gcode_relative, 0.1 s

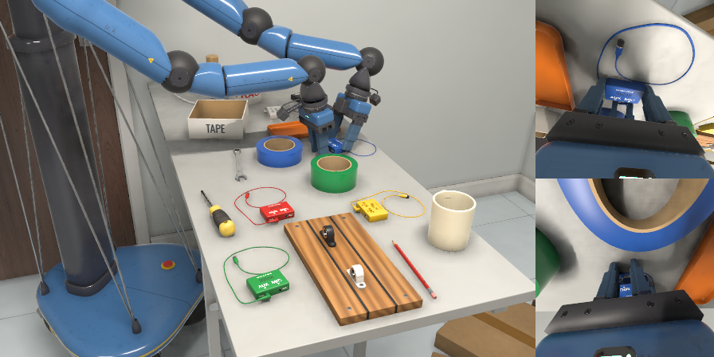R 607 135 14, 11 13 -99, -75 66 0, 22. L 646 188 20, -25 -28 -93, 75 -66 0, 64. Base. Camera 920 -1126 625, -30 83 -48, 94 34 -1

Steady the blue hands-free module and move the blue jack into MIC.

T1 G91 G1 X2.6 Y2.6 Z-0.4 A0.0 B0.0 C0.0 S0.0
T2 G91 G1 X0.0 Y0.0 Z0.0 A0.0 B0.0 C0.0 S54.5
